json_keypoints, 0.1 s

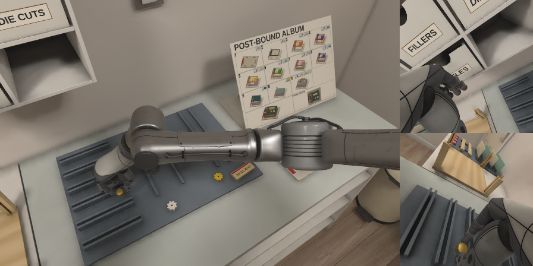R 680 86 831, 1 0 -100, 44 90 0, 7, tips 16 33 134, 17 65 136, 7 48 73, -11 45 65. L 673 252 1166, 0 0 -100, -100 0 0, 104, tips 9 10 133, 25 -112 135, 7 -113 135, -11 -113 131. Base. Camera 253 168 1473, 51 -44 -74, -65 -76 0
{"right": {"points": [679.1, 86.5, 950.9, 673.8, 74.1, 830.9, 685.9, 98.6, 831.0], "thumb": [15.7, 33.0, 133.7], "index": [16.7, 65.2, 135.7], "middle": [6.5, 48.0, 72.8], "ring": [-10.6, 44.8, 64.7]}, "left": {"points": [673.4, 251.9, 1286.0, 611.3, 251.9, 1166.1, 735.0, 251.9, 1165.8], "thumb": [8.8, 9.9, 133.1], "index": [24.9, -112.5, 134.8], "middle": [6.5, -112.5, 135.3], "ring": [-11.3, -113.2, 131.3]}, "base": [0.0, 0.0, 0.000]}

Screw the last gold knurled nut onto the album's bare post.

{"right": {"points": [679.8, 86.4, 961.3, 675.8, 77.2, 841.3, 684.7, 95.1, 841.3], "thumb": [16.2, 37.7, 132.4], "index": [17.3, 60.4, 134.0], "middle": [6.4, 47.9, 72.5], "ring": [-10.6, 44.3, 65.1]}, "left": {"points": [673.4, 251.8, 1285.9, 611.4, 251.8, 1166.0, 735.1, 251.8, 1165.8]}}
